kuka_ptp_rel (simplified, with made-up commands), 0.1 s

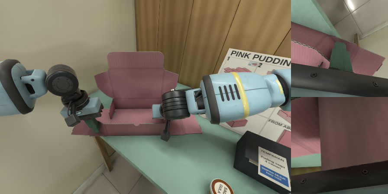R joints 138 23 -115 107 58 -66 94, 598 -80 21, 60 1 -80, -2 100 0, 2. L joints 134 45 -101 106 102 -76 63, 511 182 41, 0 -18 -98, -7 98 -18, 0. Torso joints 315. Base. Head 0 38. Camera 229 0 408, 79 0 -61, 0 -100 0

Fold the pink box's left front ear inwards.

R: PTP_REL {A1 -0.10, A2 -0.05, A3 -0.03, A4 -0.05, A5 -0.05, A6 0.03, A7 0.03}
R: GRIP(0.0)
L: PTP_REL {A1 -0.16, A2 -2.99, A3 -0.14, A4 -1.99, A5 0.25, A6 0.53, A7 0.89}
L: GRIP(0.2)
